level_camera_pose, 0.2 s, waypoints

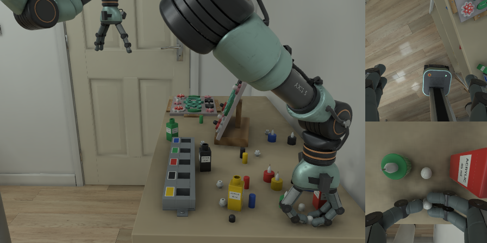R 261 420 552, 0 100 0, 100 0 3, 5, tips 0 -13 129, 12 9 130, -12 9 130. L -262 133 1219, 0 100 0, 86 0 -51, 126, tips 0 75 145, 12 -74 147, -12 -74 147. Base. Camera 420, 0 33 94, 100 0 0
R565605388500600500600500503005t500500500i500500500m500500500 L434533555500600500586500449126t500500500i500500500m500500500 B500500500

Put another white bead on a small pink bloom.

R564600389500600500600500503001t500502499i500498500m500498500
